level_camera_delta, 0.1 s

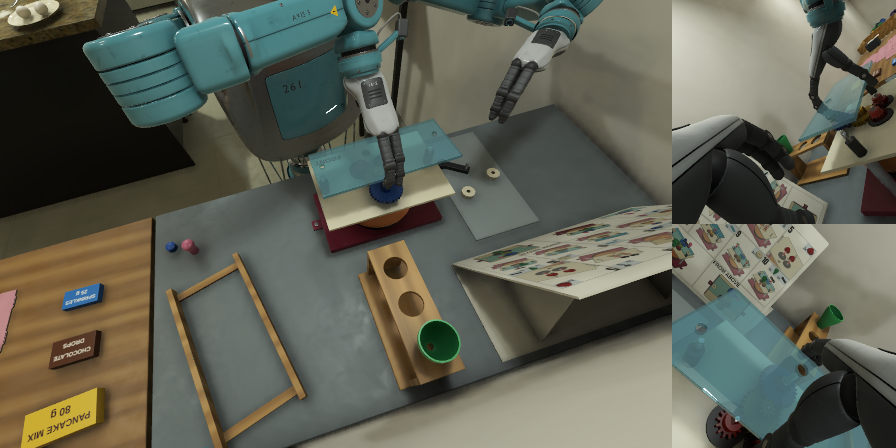R 43 420 394, -3 100 8, 28 8 -96, 96, tips 12 11 127, 21 131 107, 4 128 111. L 271 400 451, -28 87 -41, 48 50 72, 44, tips 15 -17 124, 24 -76 125, 6 -76 125. Base. Camera 603, -7 87 49, 100 8 0

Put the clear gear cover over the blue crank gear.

R499503497501502500492t501517500i499493505m500497501 L500500500500500500501t500500500i500500500m500500500 B500500500
